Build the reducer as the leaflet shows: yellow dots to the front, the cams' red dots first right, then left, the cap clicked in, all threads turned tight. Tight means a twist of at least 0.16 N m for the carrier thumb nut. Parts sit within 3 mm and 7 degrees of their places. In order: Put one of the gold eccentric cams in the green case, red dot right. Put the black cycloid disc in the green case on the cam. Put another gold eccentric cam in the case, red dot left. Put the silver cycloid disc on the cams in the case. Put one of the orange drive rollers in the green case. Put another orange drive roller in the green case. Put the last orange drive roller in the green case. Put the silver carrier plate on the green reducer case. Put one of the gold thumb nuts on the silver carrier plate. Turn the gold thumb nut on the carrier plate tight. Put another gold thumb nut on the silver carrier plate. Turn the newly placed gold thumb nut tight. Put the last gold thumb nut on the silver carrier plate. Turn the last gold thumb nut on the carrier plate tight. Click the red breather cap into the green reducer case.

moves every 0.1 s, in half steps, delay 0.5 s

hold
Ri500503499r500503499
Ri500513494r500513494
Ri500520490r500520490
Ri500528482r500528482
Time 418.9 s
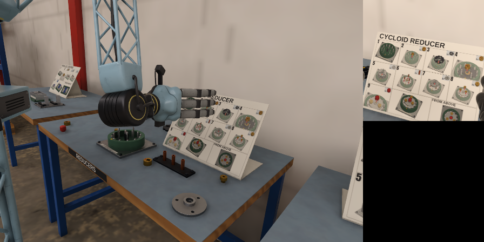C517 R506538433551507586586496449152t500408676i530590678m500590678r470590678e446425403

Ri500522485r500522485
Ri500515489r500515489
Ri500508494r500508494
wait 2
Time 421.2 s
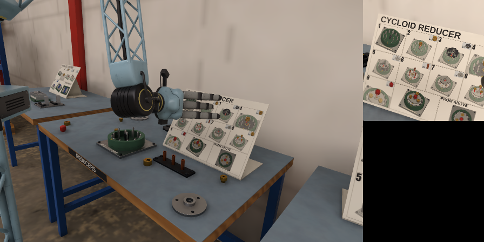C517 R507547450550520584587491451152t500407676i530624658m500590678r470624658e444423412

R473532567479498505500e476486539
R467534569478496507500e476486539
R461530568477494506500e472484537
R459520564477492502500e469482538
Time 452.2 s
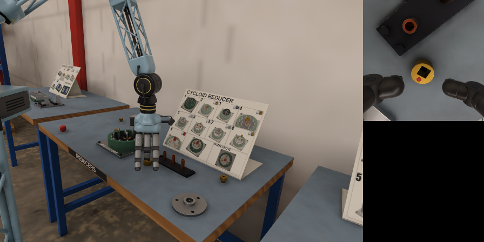C517 R473600454500600500512500401045t500465658i530625657m500533660r470625657e428425458

R500528500
R500514500t500504500m500495500
Rt500506500m500495500
R500500500m500495500
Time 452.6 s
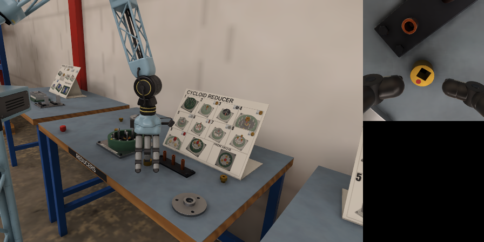C517 R473603454500600500514500401045t500465658i530625657m500533660r470625657e429426458

Rm500495500
Rt500498500m500495500
Rt500501499i500499501m500496498r500499501
R500496500t500504498i500495504m500492496r500496504
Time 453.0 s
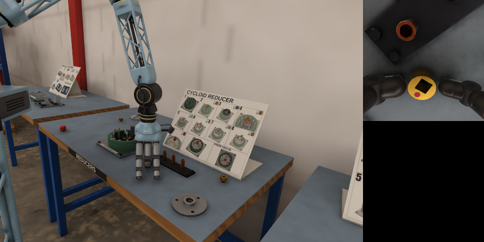C517 R474609454500600500515500401037t500468658i530625657m500528660r470625657e434431458

R498476504t500507497i500493506m500490495r500492506
R494454508i500492506r500492507
R481434524500506500500t500509497i500492506m500489496r500492506
R468426545500512500500i500492506r500492506e418450533
R455432567498516499500i500492505r500492506e414450528
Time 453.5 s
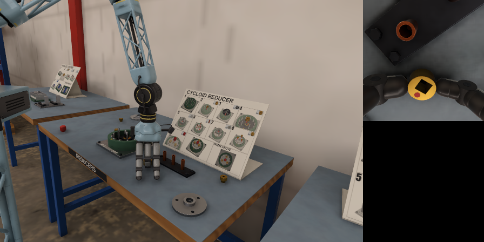C517 R474609454500600500515500401031t500469658i530625657m500523661r470625657e434431457

R445444578497518501500i500492505m500488495r500497502e422458521
R442458583499520502500t500507497i500492505e426470527
R442466587500520500500i500492505e431478530
R440476588500520500500i500492505r500498501e433486535
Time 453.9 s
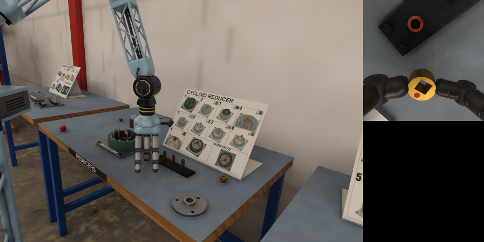C517 R472600456500600500513500401028t500471657i530616664m500523660r470617663e427425459

R438482587499522502500e431494543
R442488583500520500500i500495502r500496502
R450494573500516500500i500498501r500496502
R462504553500512500500
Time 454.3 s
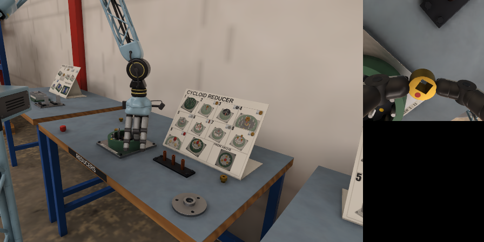C517 R461588471500600500500500400028t500472658i530607670m500523660r470608670e409415464

R479512532500508500500i500497501r500495502
R490510515i500498501
Rr500495502
R498500499502500501500i500499500r500495502
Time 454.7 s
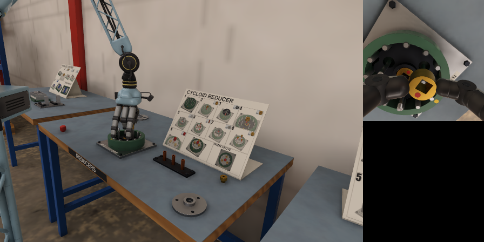C517 R448583490500600500484500401028t500472658i530599675m500523660r470606671e394413473

hold
hold
R503514499
R501530498
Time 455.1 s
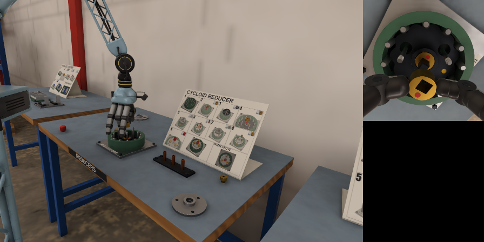C517 R442585498500600499477499403028t500472658i530596676m500523660r470600674e389416479

R503534499
R500526500
R498518499
R500514500
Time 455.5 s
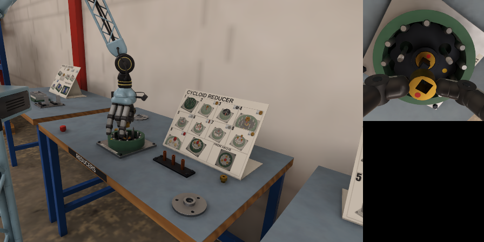C517 R442585498500600500477500403028t500472658i530594676m500523660r470595676e389415478

hold
hold
hold
R498512499501498498500
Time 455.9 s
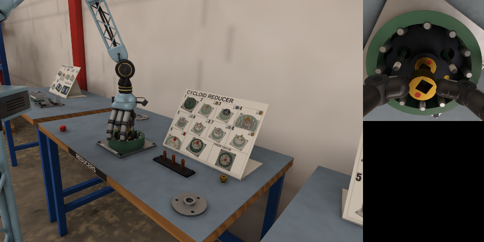C517 R442592498500600500477500403028t500472658i530595676m500523660r470595676e394419481

R498524499
R500522500501500498500
R500514500
hold
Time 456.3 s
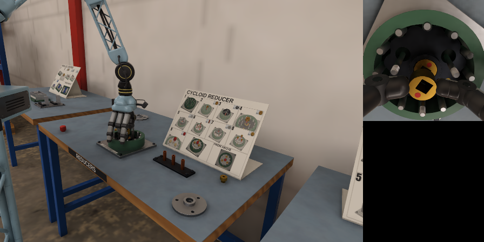C517 R442593498500600500477500403028t500472658i530595676m500523660r470595676e395421481

R500502500
hold
hold
R500502500t500505498m500490496
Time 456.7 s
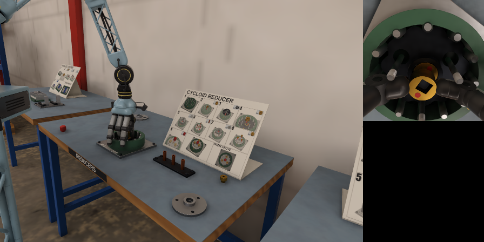C517 R442597498501600500478501402028t500472658i530595676m500523660r470595676e397423482

Rt500502500m500497499
Rt500499500m500500501
Rm500501500
Rt500499500
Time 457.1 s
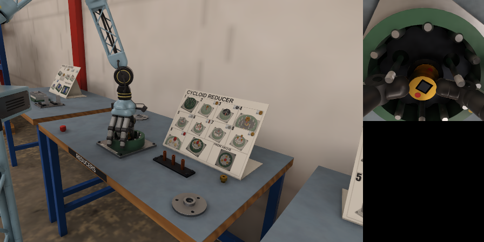C517 R442598498501600501478501402028t500472658i530595676m500523660r470595676e398423482

R500498500t500499500m500501500
R500478500t500497500m500503500
R500456500t500498500i500502499m500502500r500502499
R498440499t500495499i500506497m500506499r500505497
R500438504500498500500t500494500i500516492m500507499r500515492
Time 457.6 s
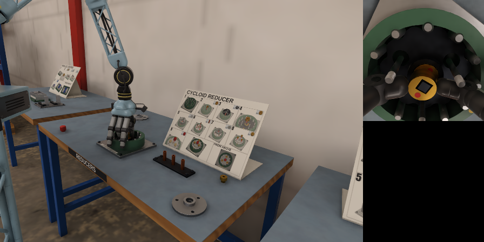C517 R442598498501600501478501402031t500470658i530595676m500525661r470595676e398423482

R499442529498486499500t500496500i500517491r500517490
R497450555498470499500i500516490r500521487
R496464588497454501500i500514490m500501500r500516489e475498510
R497478613497440501500i500512490r500511492
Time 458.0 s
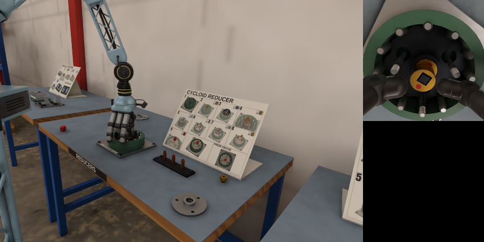C517 R442592498501600501478501402035t500469658i530595676m500527661r470596676e395420481

R496494628499434502500
R493504629500432500500r500502498
R496508628500434500500i500505496
R495512630502434501500i500505496r500502498
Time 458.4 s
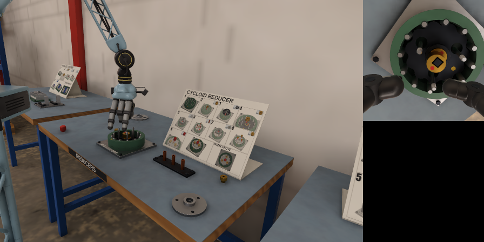C517 R442580506502600501493501400046t500464658i530614666m500533660r470617664e385414478

R493516629502434501500r500503497
R495520625502434501500i500504497
R495522625502434501500
R495524625502434501500
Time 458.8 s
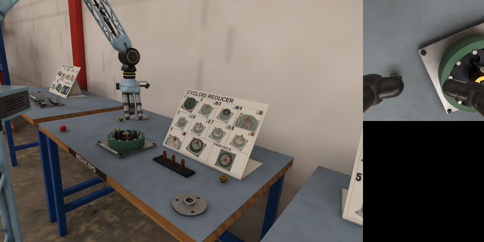C517 R440579533501600499542499409046t500464658i530619662m500533660r470623659e384419485

R495524625504434502500e534574540
R495526625504434502500e536582539
R497528622502436501500
R496530619502438501500
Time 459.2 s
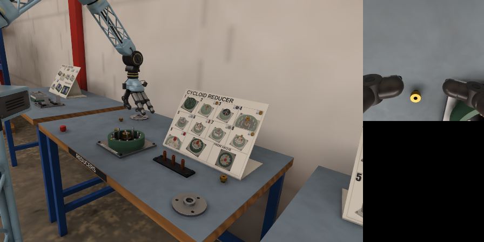C517 R439582560501600499580499440046t500464658i530624657m500533660r470622659e387431495

R497530608504444502500
R499528596504450500500
R499528573504460500500
R496528552502472501500
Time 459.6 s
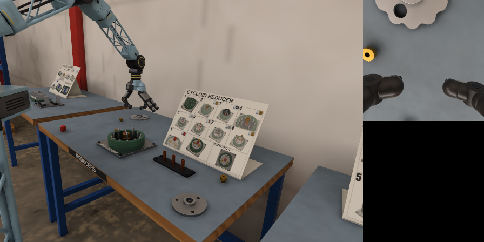C517 R438587587500600499599500486046t500464658i530624658m500533660r470622659e393448505

R500520527502486501500
hold
R499500502503500499500
hold
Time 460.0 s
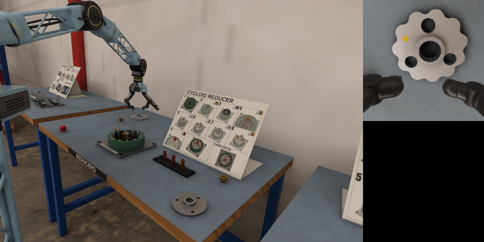C517 R437593610500600499596500527046t500464658i530624658m500533660r470622659e397471514

R500500500
hold
hold
R500498500
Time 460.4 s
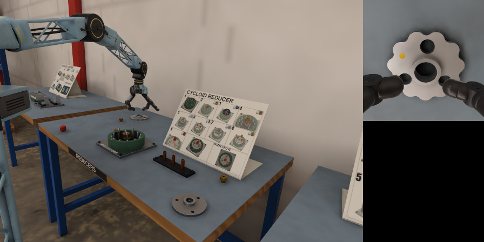C517 R436597615500600499593500536046t500464658i530624658m500533660r470622659e398482516

hold
hold
hold
R505522498
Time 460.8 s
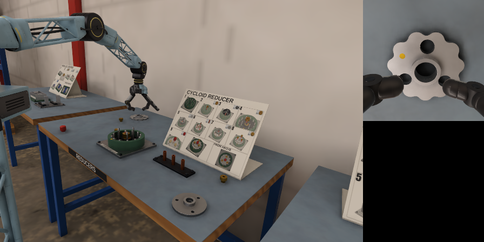C517 R436597615500600500593500536046t500464658i530624658m500533660r470622659e397481516

R509544496
R506546496500502500500
R501530498
R498514499
hold
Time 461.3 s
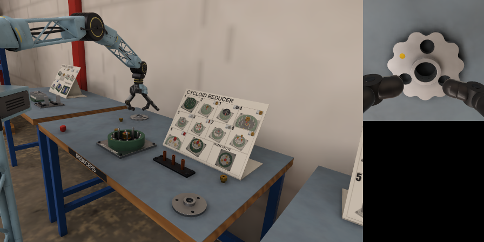C517 R436596615500600500593500536046t500464658i530624658m500533660r470622659e397481516

hold
Rm500499500r500503498
Rt500504500m500495500
hold
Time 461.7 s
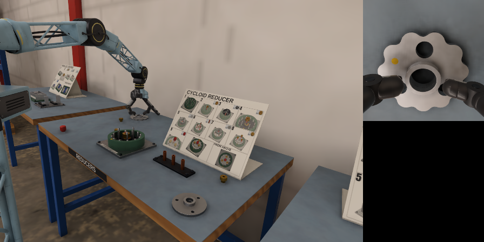C517 R438604614500600500594500535046t500464658i530624658m500533660r470622659e398487517

Rm500495500
Rt500504500m500501500
Rt500501500m500499500
Rt500503499i500499500m500495498r500498502
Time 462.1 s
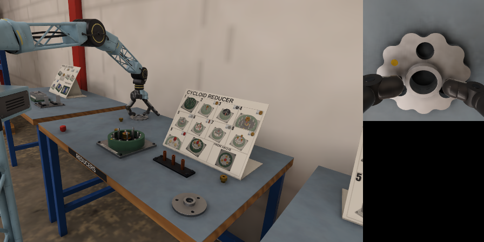C517 R438605614500600500594500535046t500464658i530624658m500533660r470623659e398487517

Rt500503499i500498502m500493498r500495504
Ri500497502r500494505
Rt500504498i500499501m500493498r500494505
Rt500505498m500492498r500495504
Ri500501499m500491497r500495504
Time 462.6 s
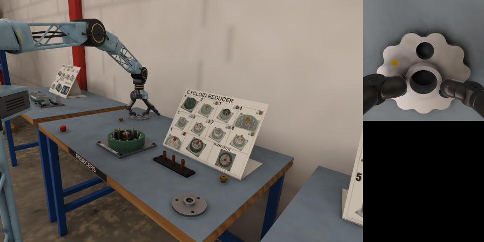C517 R438605614500600500594500535040t500468658i530624658m500531660r470624657e398487517

hold
R500498500t500506497i500499501m500490496r500497502
Rt500507497i500497502m500489496r500497502
hold
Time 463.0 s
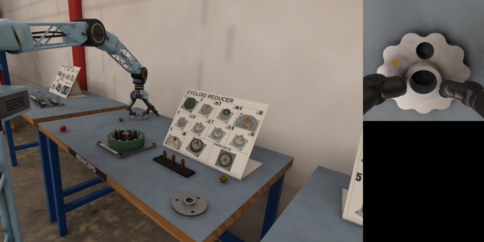C517 R438605614500600500594500535039t500468658i530618663m500530660r470619661e398487517

Rt500508497m500487496r500498502
Rt500509496i500496503m500486495r500497502
Ri500495503
Rt500510496i500495503m500485494
Ri500496502m500484493r500498501
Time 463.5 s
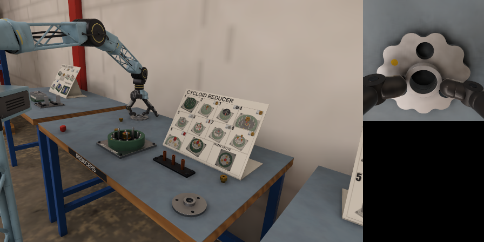C517 R438605614500600500594500535039t500468658i530617664m500530660r470613666e398487517

Rt500511495i500497502m500483493r500498501
hold
Rt500512495i500497502m500482492r500498502
R498500499
Rt500513494i500497502m500480491r500497502
Ri500497502r500498501
Rt500514493i500497502m500479490
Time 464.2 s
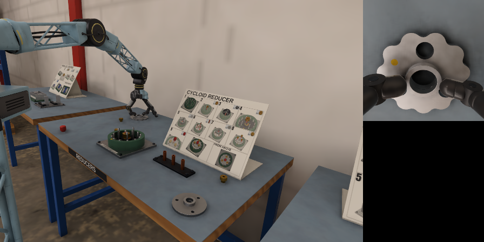C517 R438605614500600500594500535039t500468658i530609669m500530660r470608669e398487517

Ri500497501m500478490r500498501
hold
R498498499t500515493i500498501m500476489r500497502
R498496499
R499490493500498500500t500516492i500498502m500475488r500497501
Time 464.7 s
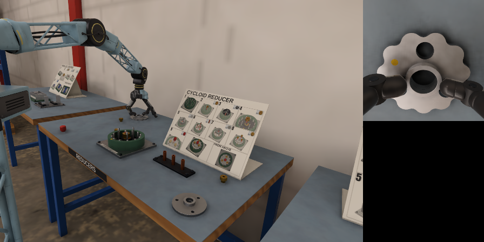C517 R438605614500600500594500535039t500468658i530605671m500530660r470605671e398487517

R501480480500494500500
R503470459500490500500t500517491i500497502m500474486r500498501
R502462434502484501500m500473486r500497501
R503456414500480500500
R505456402500478500500t500518490m500472484r500496502
R502460398499476502500
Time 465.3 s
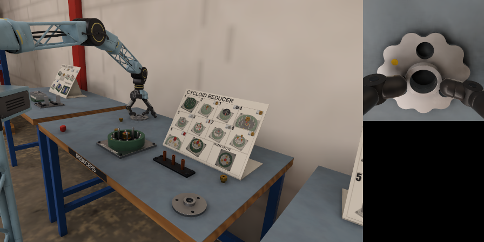C517 R437605614500600500593500536038t500468659i530602673m500530661r470602673e398486517

R501466395499476502500t500519490i500498501m500471484r500498501e524412443
R504466394497476501500e524420440
R504466394497474501500
R503466396497474501500
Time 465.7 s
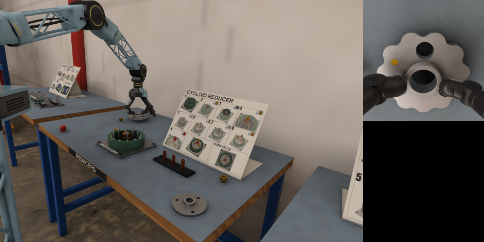C517 R438599601501600500589499546038t500468659i530600675m500530661r470598674e400467511

R503468396499476502500i500498500r500499501
R504468394499476502500
R505470393497476501500
R504470394497476501500i500499501r500499500
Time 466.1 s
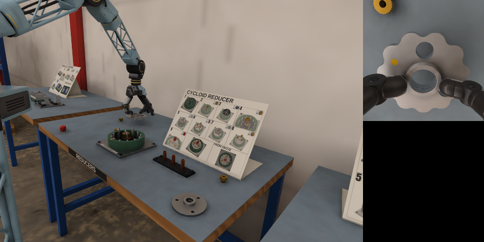C517 R439592578500600501579499562038t500468659i530598675m500529661r470596676e404447499

R504472394497474501500
R504474394499474502500
R504476394499476502500
R504478394497476501500e515460431
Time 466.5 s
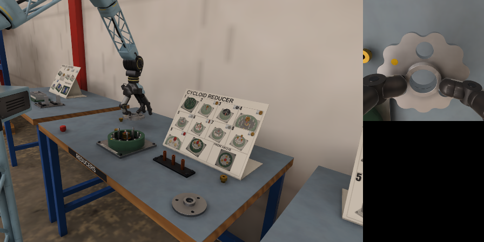C517 R440587556500600501565499576038t500468659i530596676m500529661r470595676e407432485

R502480394497476501500
R503484396499476502500
R503490405499478502500
R503500423498482499500
